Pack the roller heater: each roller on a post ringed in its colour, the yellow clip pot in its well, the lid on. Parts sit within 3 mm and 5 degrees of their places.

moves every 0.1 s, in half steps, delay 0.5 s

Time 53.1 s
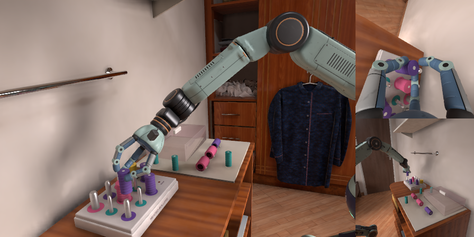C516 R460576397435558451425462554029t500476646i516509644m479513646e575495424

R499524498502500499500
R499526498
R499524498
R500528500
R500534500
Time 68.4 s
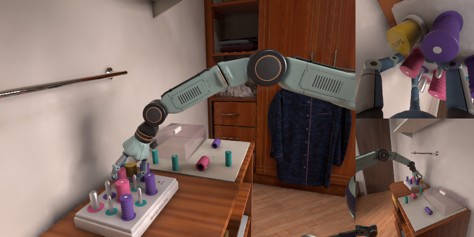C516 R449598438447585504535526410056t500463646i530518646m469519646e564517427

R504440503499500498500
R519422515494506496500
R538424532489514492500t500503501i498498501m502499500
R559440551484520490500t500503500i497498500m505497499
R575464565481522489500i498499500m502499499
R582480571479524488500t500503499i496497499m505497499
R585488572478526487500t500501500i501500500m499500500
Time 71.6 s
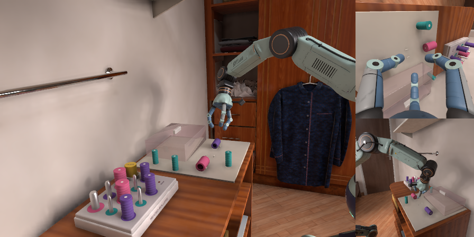C516 R546585517475583451419454464051t500466647i529517646m471516646e602500478

R577522564482520491500
R561520550487516493500
R544516534493510495500
R521508519496504497500
R505502506
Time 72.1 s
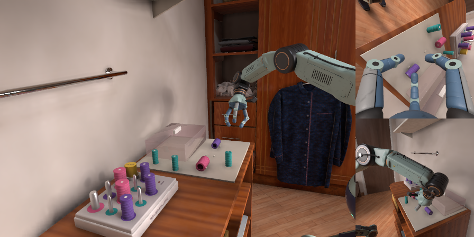C516 R571590538471574439408461497051t500466647i529517646m471516646e615520496

hold
R499500498
hold
hold
B501500500
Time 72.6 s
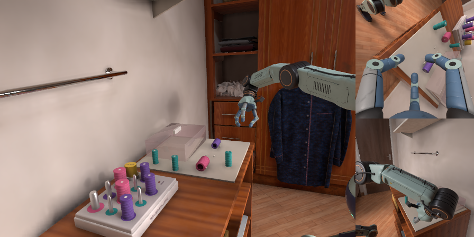C516 R581593546469571437406465508051t500466647i529517646m471516646e622533503

B508504500
B521511500
B534518500
B544523501
B548525501
B546524500
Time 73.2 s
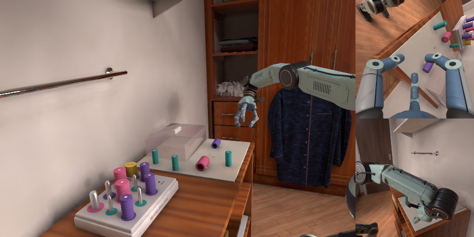C516 R581593546469571437407465507051t500466647i529517646m471516646e621533503

B537520500
B525514500
B511506500
hold
hold
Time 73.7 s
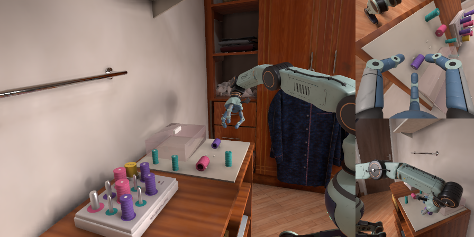C516 R556593544469571437406465507051t500466647i529517646m471516646e596533501

hold
hold
hold
hold
R496520493
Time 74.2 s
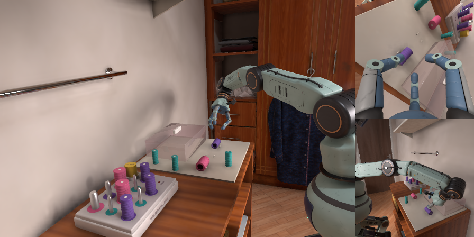C516 R546593544469571437406465507051t500466647i529517646m471516646e588533501

R493542486500502500500
R491550487500504500500
R494546492
R496544493
R496540491
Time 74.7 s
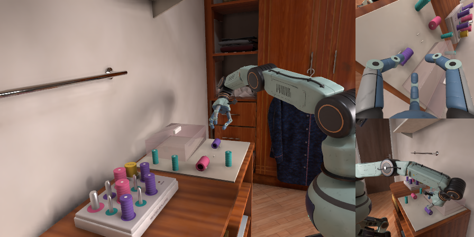C516 R547593544469571437407465507051t500466647i529516646m471516646e588533501

R496534493
R497528495t500506499i495498500m505498500
R499522498i491495500m509495500
R500516500t500506500
R500508500t500504500i496498500m504498500
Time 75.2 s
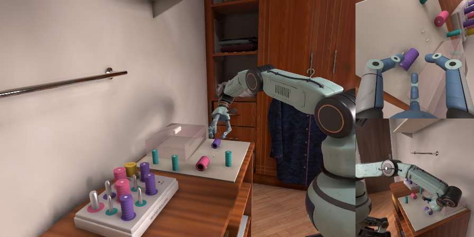C516 R545605541468571437407465509051t500466647i529516646m471516646e586534500

Rt500504500i497498500m503499500
R500500500t500501500
Rt500504499i495497498m506496498
Rt500507497i491495496m510493495
Rm509494496
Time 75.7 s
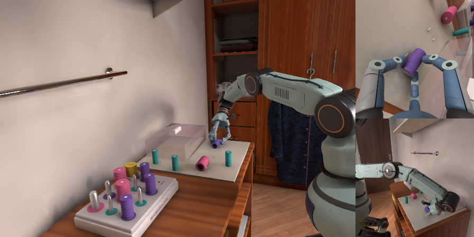C516 R544613540468571437407465509037t500472646i522513646m478513646e586537501

R500500500t500505498i495497498m505495497
R500488500t500505498i495496498m506494497
R500472500t500504498i496497498m504495497
R500450500i499499499m505494497
R500434500i501501500
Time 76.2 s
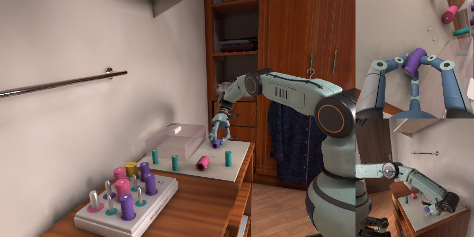C516 R544613540467571438407465509031t500475646i519511646m481512646e586537501

R500428500i501501501m504494498
R501436502498500501500
R500460500i497498499m504493498
R500486500t500506498
Ri496498498m505493497
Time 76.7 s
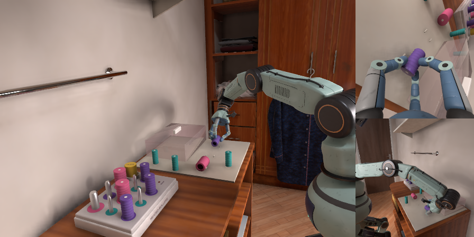C516 R544605540467571438407465509028t500475646i516509644m481512645e586530499

Ri498499499m507493496
R498498496
R484490481505498502500t500507498m507492496
R467478461512494501500
R451470442516492501500i498499499m508492496
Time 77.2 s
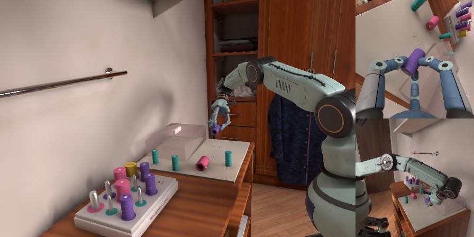C516 R544594540467571437407465509028t500475646i515509644m480511646e586526498

R440466429521488501500t500508497i497498499m508491496
R434468421523486502500
R433472419525486501500i498499499
R432474418528484502500
R433476419529484504500
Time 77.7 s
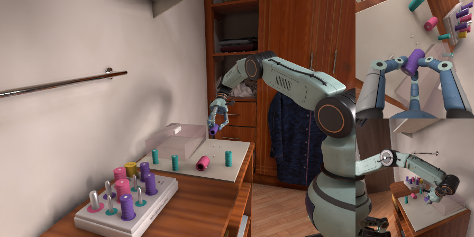C516 R539591534468574440407464505027t500475646i514508644m481511646e582513492

R433478419529482504500
R430480419530482503500
R431484420532482502500i499500500m508490495
R433486419532482502500
R436486420531482504500
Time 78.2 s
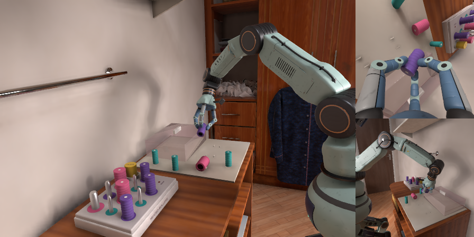C516 R523584515473584453408463486026t500475646i513508643m480511646e574493474

R436488422531482504500
R436490422530482503500
R434492421530482503500
R434494421531482504500t500509497i501500500m509490495
R436494420531482504500
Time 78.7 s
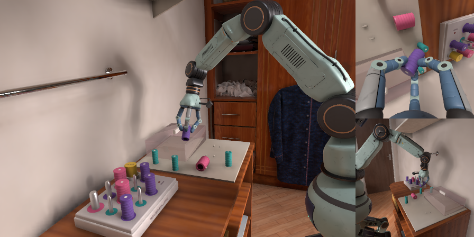C516 R503580492477595478414470458026t500475646i513508643m480511646e570477449

R436496420531482504500
R434498421531482504500t500508497m508490495
R433500419530482503500
R432500418530482503500
R431502416530482503500
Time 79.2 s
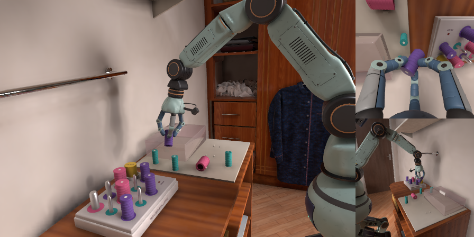C516 R487578473476597500423481439026t500475646i513508643m480511646e568474438

R431504416529484504500i496498498m509491495
R432508418527484504500i498499500m509490495
R433510419525486505500
R434512421524486504500
R439514428521488503500
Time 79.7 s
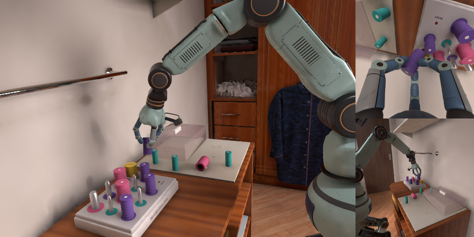C516 R466577450471592526436502423026t500475646i514508643m480511646e558477424

R451514442514492502500
R466512459510494502500
R482506478
hold
hold
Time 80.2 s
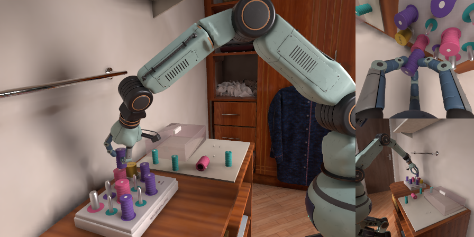C516 R448579428464583543447520418026t500475646i513507644m480511646e545489411

R501500502
hold
hold
R498508501496500497500
R496518500495500494500
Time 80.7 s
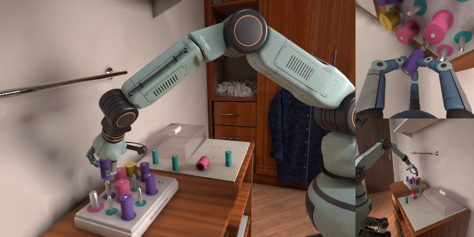C516 R441581421462580547449524417026t500475646i513507644m480511646e542494407

R497522499
R500524500
R501528502
R501536502
R500544500
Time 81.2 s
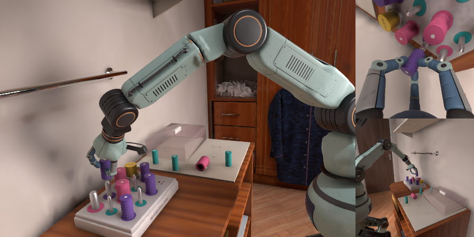C516 R441582421463581546449524417026t500475646i513507644m480511646e541494408

R502548499
R502542499
R500530500
R500514500i499499499m508491495
hold
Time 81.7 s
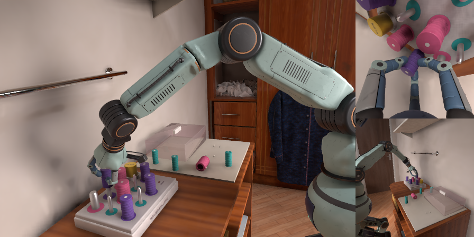C516 R441590421464582545450524417026t500475646i513508644m480511646e539498408

hold
Rt500506498m507493496
Rt500502499i499500500m502497499
Rt500499500i501501500m499500500
Rt500497500i503502500m497501500
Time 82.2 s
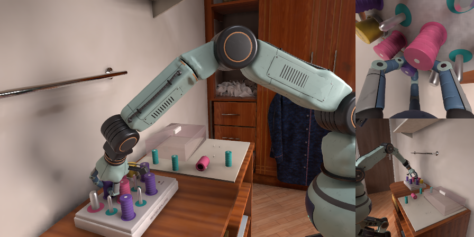C516 R441598421464582545450524417026t500475646i513507643m480511646e536502407

Rt500495500i505503501m496502500
R500500500t500493500i511506502m494504500
Rt500496500i511506502
Ri509505502
hold
hold
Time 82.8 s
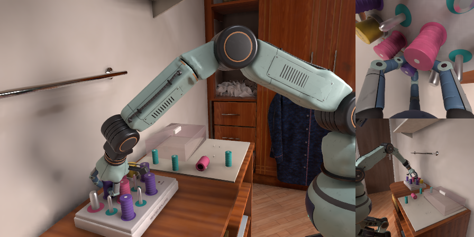C516 R441598421464582545450524417030t500473646i514508643m478512646e536502407

R500474500
R502446504497500499500
R516428514490504498500i501501500
R536432531485508496500t500494500i507504500m494503500
R555454548478512496500
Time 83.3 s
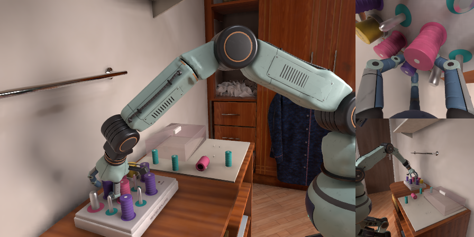C516 R441598421464582545450524417047t500468646i526515646m473516646e536502407

R569480557470516495500
R572496558468518494500
R567502558468516494500
R563506554468516494500
R562508552468518494500
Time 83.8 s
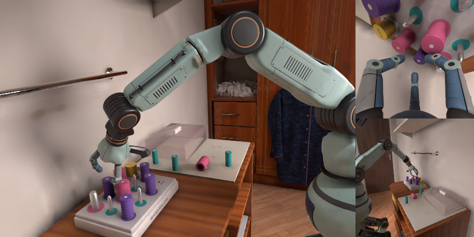C516 R445585424466585541448519417050t500467646i528516646m472517646e542493411

R559510551470516493500
R556510550470516493500
R555512547468518494500
R555512547468518494500
R555512547468516494500
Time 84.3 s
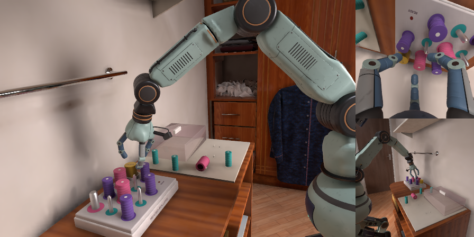C516 R463584438474595519436498423061t500462646i533519646m467519646e554481423

R555514547468516494500
R555514547468516494500
R555514547468516494500
R557516547468516494500
R558518549468516494500
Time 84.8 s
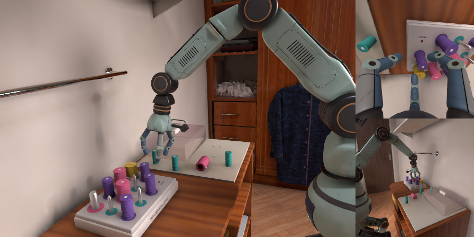C516 R481587452481598491423479439061t500462646i533519646m467519646e561478435

R559518551470516493500
R561518550470516493500
R564518553469516496500
R568518555469516496500
R572520558470516495500
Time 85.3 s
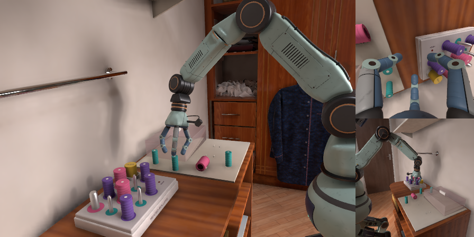C516 R496591464482592464414468460061t500462646i533519646m467519646e563481448

R567520554474514493500
R555514544479510495500
R541510533486506498500
R522506518493504499500
R507502505
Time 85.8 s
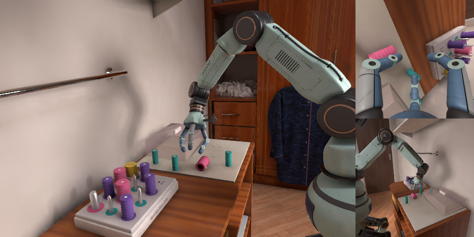C516 R514596478479579442408464484061t500462646i533519646m467519646e567490465

hold
hold
R489518492
R482534487502498499500
R486540485
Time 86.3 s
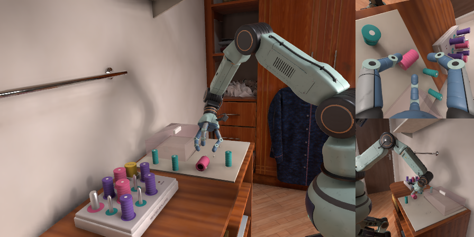C516 R525598487476570433407464496061t500462646i533519646m467519646e570495473

R492538488
R498534492
R499528494t500505500i496497500m505497500
R500522496t500501500i499499500m502499500
R500516500t500504499i494497499m506497499
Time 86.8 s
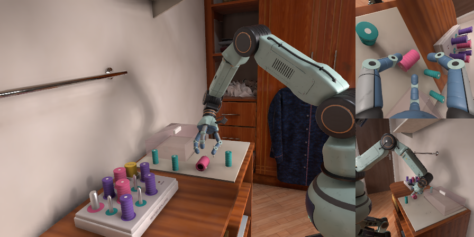C516 R523603485477571433406465495061t500462646i533519646m467519646e567498473

R501510502t500504500i496498500m504498500
R500504500
Rt500503501i497498501m503498501
Rt500503501i497498501m503498501
Rt500504500i496498500m503498500
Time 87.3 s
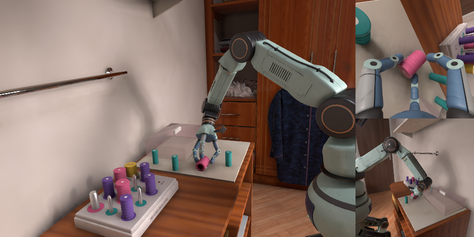C516 R522610483477571433406465495055t500465646i531518646m469517646e565502475

Rt500503499i496498499m504498499
R500498500t500505498i493496497m508495497
R500486500t500508497i491495496m512493495
R500470500m510493496
R500450500t500509497i494497498m509491496
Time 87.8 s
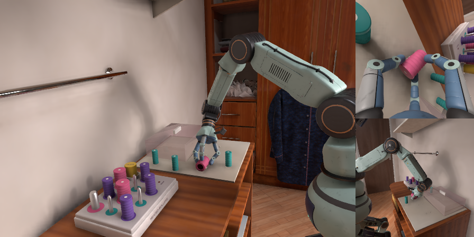C516 R522612483477571433406465495044t500470647i526515647m474515647e565502475

R500434500i497498499m507490496
R500428500
R498434501
R498460501
Ri498499500m507489497
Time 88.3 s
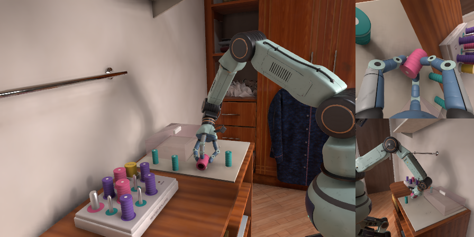C516 R522607483477571434406465495034t500472646i518510643m479516646e566498473

hold
Rm506488496
R496498497
R480490483505496502500t500508498i500499500m506489496
R461482466513492503500t500507498i501500500m506490496
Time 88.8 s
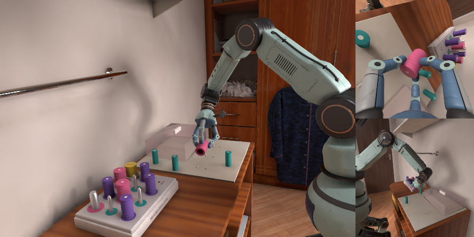C516 R522592483477571434406465495034t500472646i517510643m478515646e569491469

R442476446521488503500i502500500m505490496
R429472435527484504500t500507499i502501501m505491497
R428472433530482505500t500507498i499500500m505492497
R429476435531482504500t500509497i497498499m508491496
R434480439531482504500t500507498i498499499m506492497
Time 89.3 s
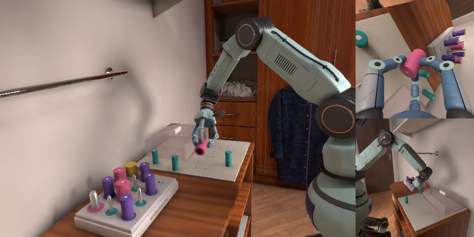C516 R520592482478572434407465493034t500471646i516510644m477514647e569490467

R436482443531480504500t500506498i501501500m505493497
R438482444532480506500t500504499i503502501m504493498
R438484444532482506500m503495498
R442484446530482505500m504494498
R442486446530480505500t500505498i500499500
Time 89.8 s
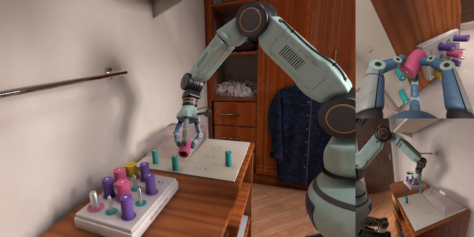C516 R502585466484586451411466471035t500471646i517510644m476514646e565481450

R442488446532480506500t500506498i499499499m506493497
R442490446532482506500t500507498i498498499m506492497
R444492445531482504500t500507498i497498499m508491497
R441492445531480504500t500508498i496498499m509491496
R441492445532480506500i498499499m508491496
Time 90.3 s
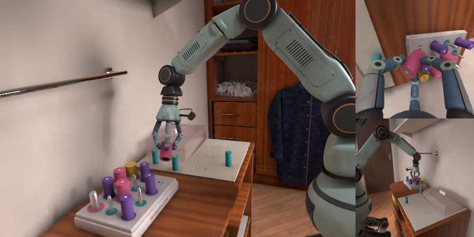C516 R485581451486596476419475447037t500471647i519511645m476514647e562477437

R440494443532480506500t500506498i500501500m506492497
R439496441530482505500t500505498i503502501m504493497
R438498439530482505500t500503499i504503502m503494498
R433500437532480506500m502495499
R429504435532480506500t500505498i500499500m505494498
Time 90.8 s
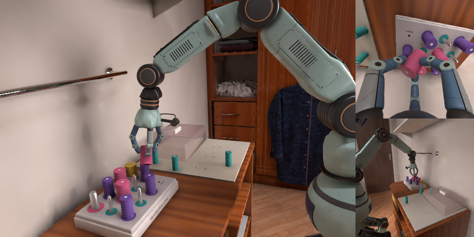C516 R468578436483598505433493426034t500472646i516509644m477514647e555480424

R428508433530482505500t500507498i497498499m507492497
R430512436527484504500
R443516448521488505500t500507498i497498499
R459514462513492504500i499499499
R479506481t500505498i501501500m505493497
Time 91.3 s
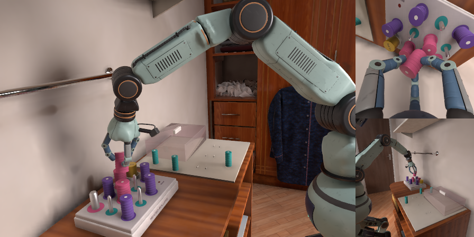C516 R452577422477593528446511417037t500471647i520512645m476514647e547487414

R495502494503498501500t500504499i502502501m504493498
Rm503494498
Rt500506498i500499500m505493497
R501502502
R500514500503500501500
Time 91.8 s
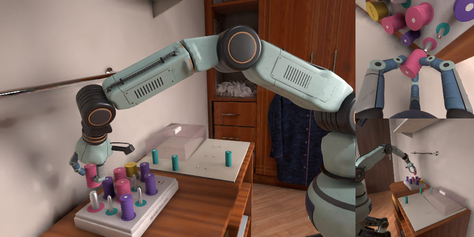C516 R435580407469584544456528415035t500472646i517510644m476514647e535505400

R501526497507500501500i499500499m506492497
R501528497t500507498i498499499m507491497
R502524499i497499499
R501526502t500508498m508490496
R500534500
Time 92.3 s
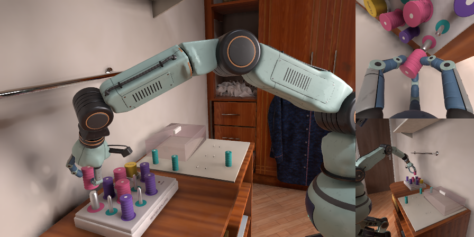C516 R435580407469584544457529415036t500472646i519510645m476514646e535505400

R500544500t500507498i500500501m506491497
R500550500t500505499i502501501m505492498
R500544500t500504499i503502501m503494498
R500528500t500503499i503502501m503495499
R500514500t500503499i503502501m502496499
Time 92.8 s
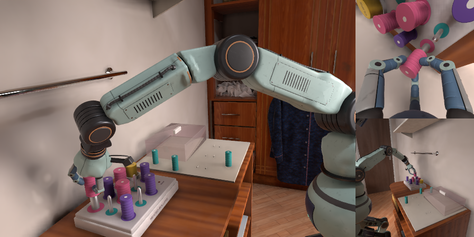C516 R435587407468582547456531416034t500472646i517510644m477514647e534508399

Rt500502499i503502501
Rm502497499
Rt500503499i501500500m503496498
Rt500504499i499499499
Rt500501500i499499500m501499500
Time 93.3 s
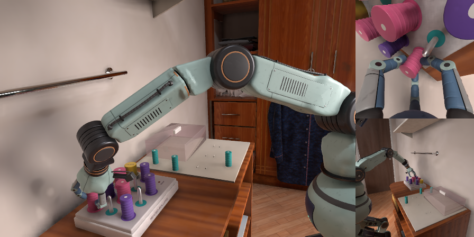C516 R435598407468582547456532416037t500471647i519511645m476515647e531513398

Rt500499500i501501500m499501500
Rt500496500i503502500m497502500
Rt500495500i505503500m495502500
Rt500493500i508505501m493503500
Rt500496500i507504501m495502500
